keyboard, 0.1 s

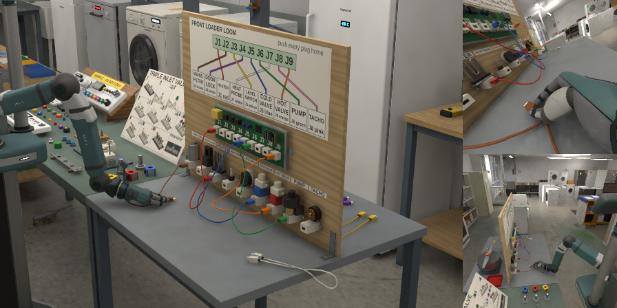R -245 983 2320, 79 40 47, 51 0 -86, 2, tips 16 33 125, 16 56 125, 7 44 66. Base. Camera 995, 0 33 94, 100 1 0

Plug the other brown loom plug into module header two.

> x2
